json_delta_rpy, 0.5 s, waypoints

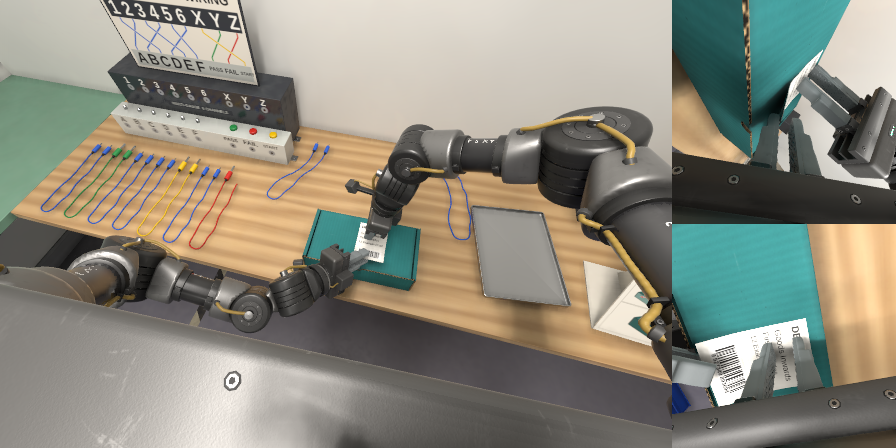R 513 3 91, 1 18 -98, 100 -3 1, 21. L 432 11 100, 70 -61 -38, 46 -1 89, 12. Base. Camera 116 13 744, 52 10 -85, 20 -98 0

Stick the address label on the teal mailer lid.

{"right": {"position": {"x": -0.8, "y": -1.0, "z": 6.8}, "rotation": {"roll": -0.4, "pitch": -0.9, "yaw": 0.0}}, "left": {"position": {"x": -25.1, "y": 2.1, "z": 5.4}, "rotation": {"roll": 0.0, "pitch": 0.1, "yaw": 0.0}}, "base": {"forward": -0.1, "left": 0.0, "turn_left": 0.0}}
